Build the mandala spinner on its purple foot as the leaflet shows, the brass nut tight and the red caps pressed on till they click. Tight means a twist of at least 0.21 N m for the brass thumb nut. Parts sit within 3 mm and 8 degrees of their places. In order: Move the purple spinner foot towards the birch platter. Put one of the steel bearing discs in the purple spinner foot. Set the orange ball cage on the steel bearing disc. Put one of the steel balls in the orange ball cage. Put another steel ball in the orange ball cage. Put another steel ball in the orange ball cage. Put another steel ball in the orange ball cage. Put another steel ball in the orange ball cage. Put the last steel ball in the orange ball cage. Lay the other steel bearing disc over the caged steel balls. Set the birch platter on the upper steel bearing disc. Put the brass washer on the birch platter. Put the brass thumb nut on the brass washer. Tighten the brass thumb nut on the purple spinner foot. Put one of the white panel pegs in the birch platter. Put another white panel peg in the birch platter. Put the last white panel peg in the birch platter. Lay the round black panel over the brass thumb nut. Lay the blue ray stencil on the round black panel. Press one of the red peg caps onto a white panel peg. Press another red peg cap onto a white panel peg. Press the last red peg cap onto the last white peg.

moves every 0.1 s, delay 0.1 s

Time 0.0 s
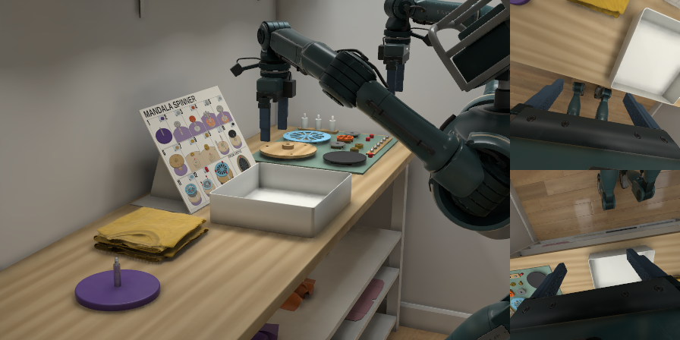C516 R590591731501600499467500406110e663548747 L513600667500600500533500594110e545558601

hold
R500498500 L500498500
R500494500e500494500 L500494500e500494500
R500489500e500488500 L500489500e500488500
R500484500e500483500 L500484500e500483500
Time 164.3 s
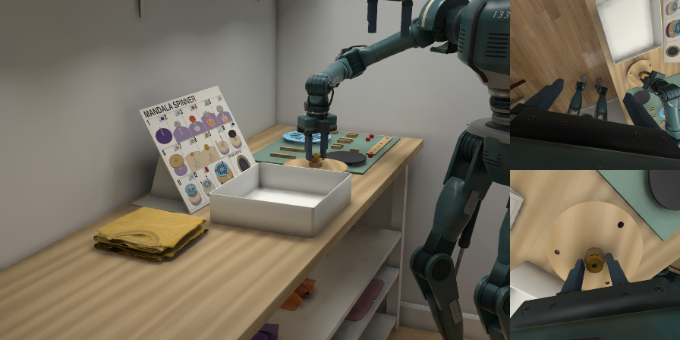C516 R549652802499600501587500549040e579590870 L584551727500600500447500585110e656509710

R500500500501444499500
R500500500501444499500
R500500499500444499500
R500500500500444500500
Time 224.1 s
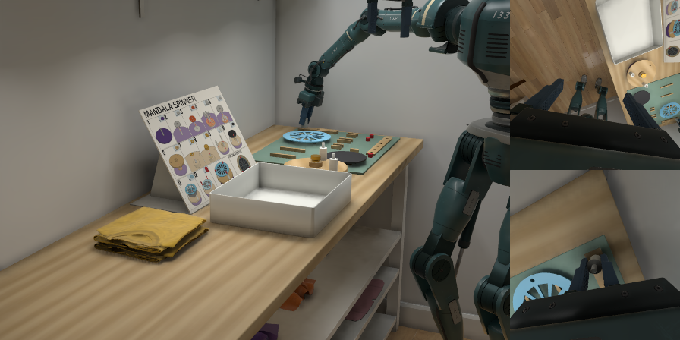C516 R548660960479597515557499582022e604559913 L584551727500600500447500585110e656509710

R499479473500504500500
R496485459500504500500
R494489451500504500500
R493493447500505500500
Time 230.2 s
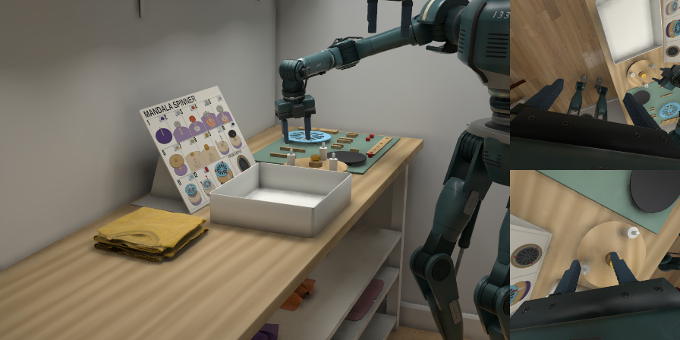C516 R535639808512598513596486523055e572581861 L584551727500600500447500585110e656509710

R514503522494513489500
R514503522494513488500
R514504522493513488500
R513504522493513488500
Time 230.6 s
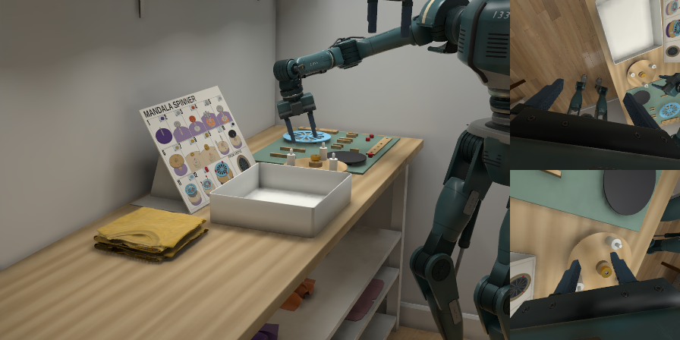C516 R541641818529596500595471506055e576582872 L584551727500600500447500585110e656509710

R513503521494513489500
R513504522494513489500
R513504521493513488500
R512504521493513488500
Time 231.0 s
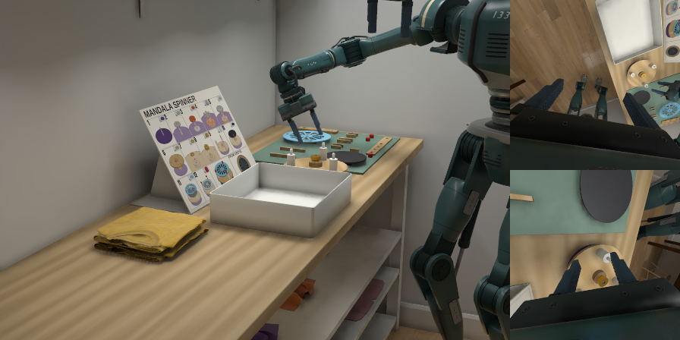C516 R546642826542590486590457493055e580582882 L584551727500600500447500585110e656509710

R512503522493513489500
R512503521493513489500
R512503521493513488500
R511503521494513488500
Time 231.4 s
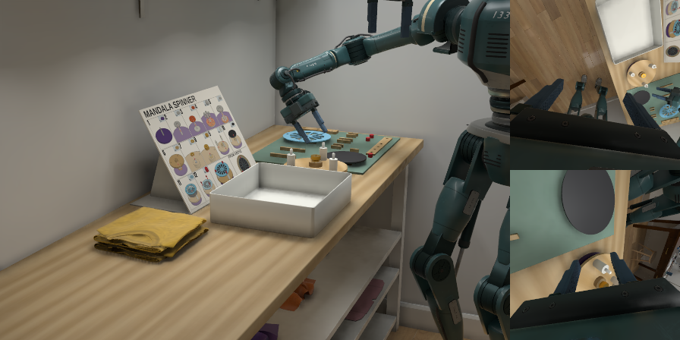C516 R552644836553578465577439480055e586582890 L584551727500600500447500585110e656509710

R511503521494513489500
R511502521493513489500
R511502522493513488500
R510502521493512488500
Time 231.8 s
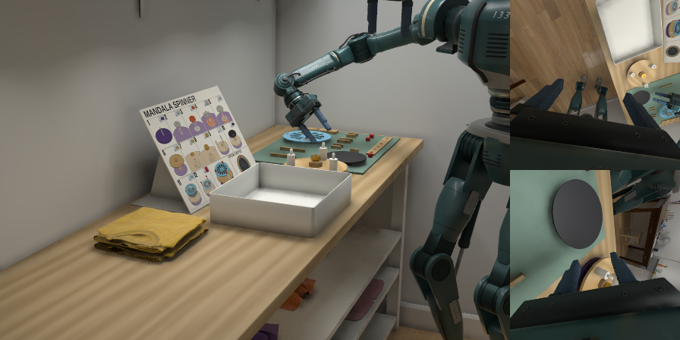C516 R556645844556566450563427474055e591581897 L584551727500600500447500585110e656509710

R510503521494513489500
R510503521494513489500
R510502522493513489500
R510502522493513489500
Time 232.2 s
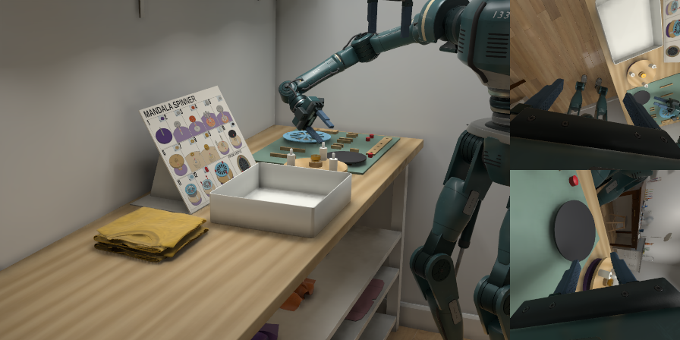C516 R561646854554549432541414471055e595580901 L584551727500600500447500585110e656509710

R509502522494513489500
R509503521494512489500
R509504520493512489500
R507504516495510491500
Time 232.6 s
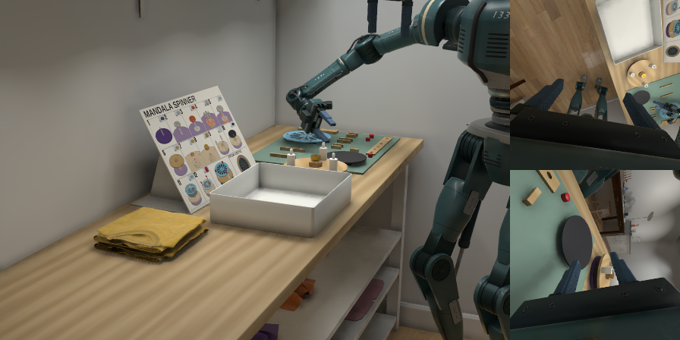C516 R565647863547534418521406474055e598582904 L584551727500600500447500585110e656509710

R505503512497507494500
R503502506498503496500
hold
R500501499500500500500
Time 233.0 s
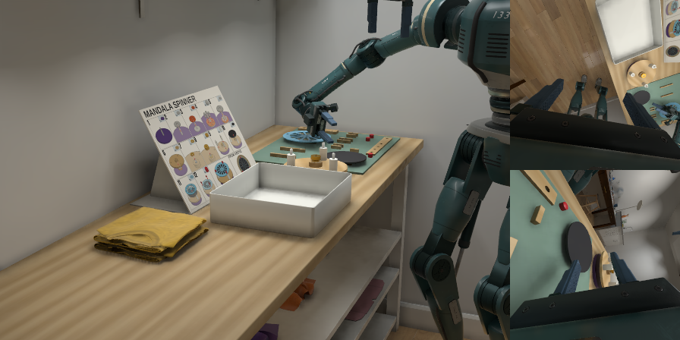C516 R567648868541526413511403477055e600585904 L584551727500600500447500585110e656509710

R500500500
hold
hold
hold
R500509499
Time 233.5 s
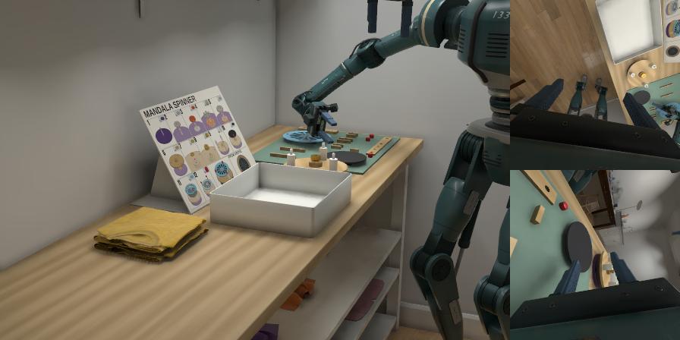C516 R567648868541526413511403476055e600585903 L584551727500600500447500585110e656509710

R500518499500500499500
R501521497
R501518496
R502514494
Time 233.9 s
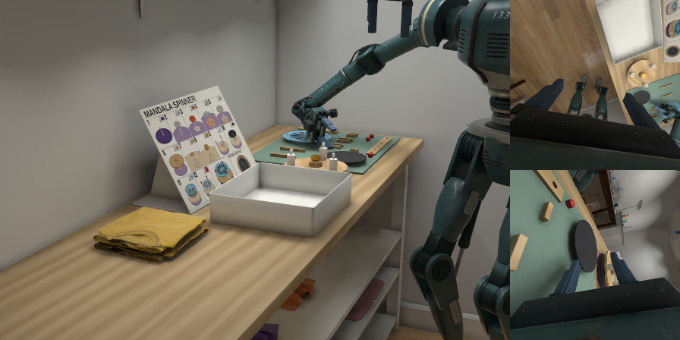C516 R567654867542526413510403477055e599591899 L584551727500600500447500585110e656509710

R503509493
R503504493
R503502493
R504502491500500499500
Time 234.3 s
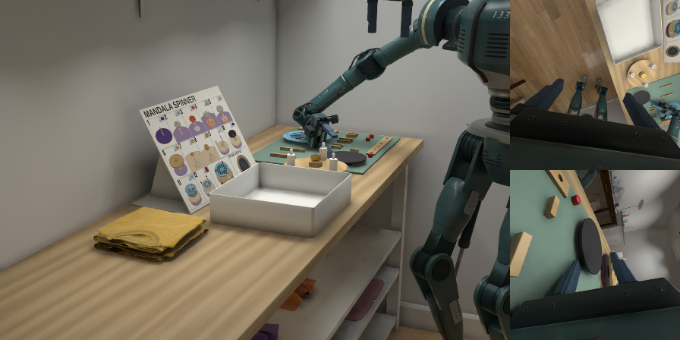C516 R568658865541526413511403476055e599594897 L584551727500600500447500585110e656509710

R505502490
R505502489
R505502490
hold
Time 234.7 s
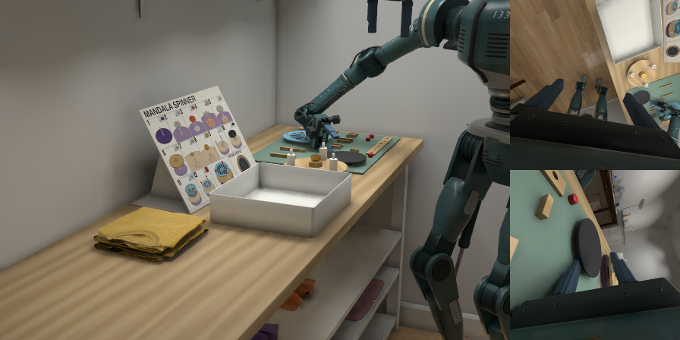C516 R569658862541526413510404476055e600592899 L584551727500600500447500585110e656509710

hold
hold
R502502497499500499460
R502502497499500499460
R502502497500500500460
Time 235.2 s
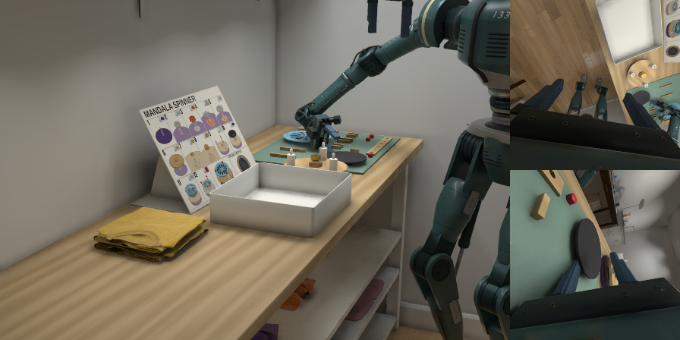C516 R569658861541526413510403476054e601592900 L584551727500600500447500585110e656509710

R500499499500500500460
R500499500500500500464
hold
hold
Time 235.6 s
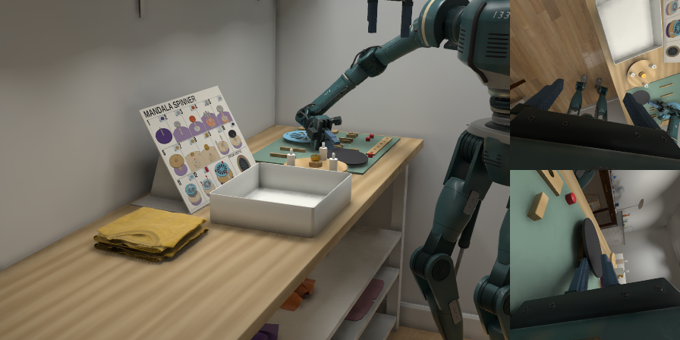C516 R570658860542526413510403476023e601592900 L584551727500600500447500585110e656509710

hold
hold
hold
hold
hold
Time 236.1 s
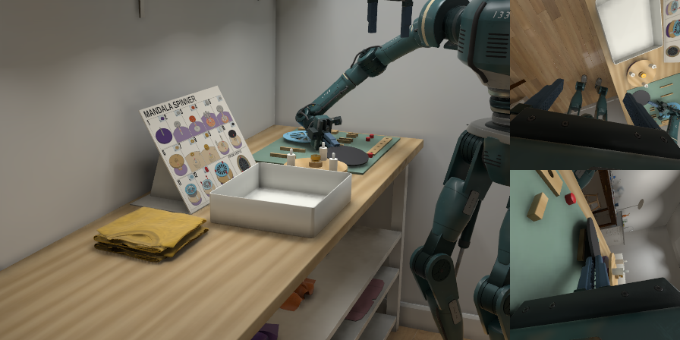C516 R570658860542525413510403477004e601592900 L584551727500600500447500585110e656509710

hold
hold
R499501501
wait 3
R499489501
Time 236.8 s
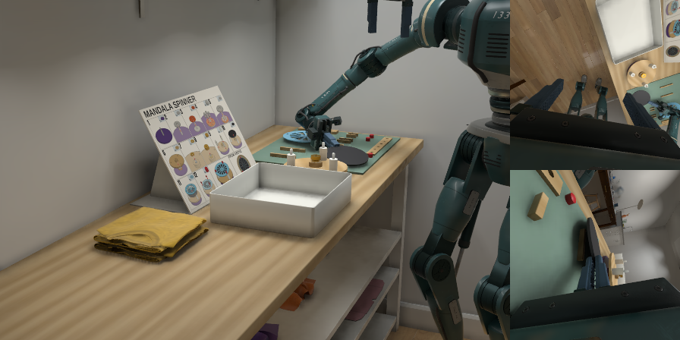C516 R570658860542525413510403477004e601592899 L584551727500600500447500585110e656509710

R499476500
R497461497498502500500
R494455490494504499500
R486458479493506498500
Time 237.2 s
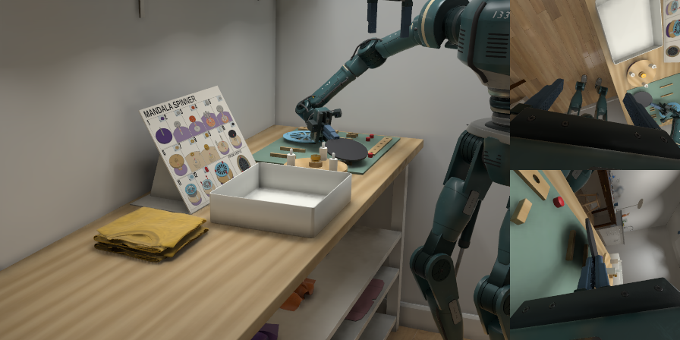C516 R569649860540525412510403477004e602583905 L584551727500600500447500585110e656509710

R480467469492506498500
R476478462492507498500
R473487458492507498500
R472494457492507498500
